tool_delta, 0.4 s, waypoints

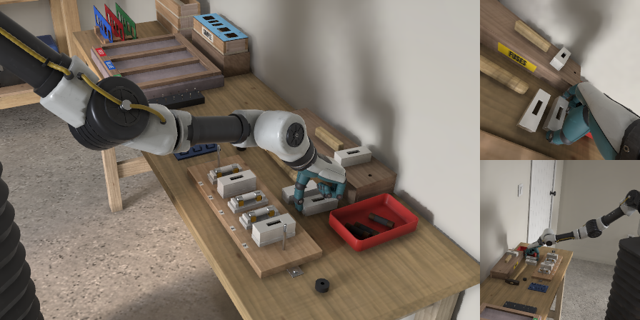R 171 683 886, 0 100 0, 92 0 39, 48, tips 15 4 124, 15 91 126, 6 44 74, -10 40 66, -22 39 60. Base. Camera 1504, 1 55 83, 100 -1 0

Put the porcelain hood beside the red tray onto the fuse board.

R501499499500500500483t501534496i502466497m500500495r500500495l501501496 B500501500
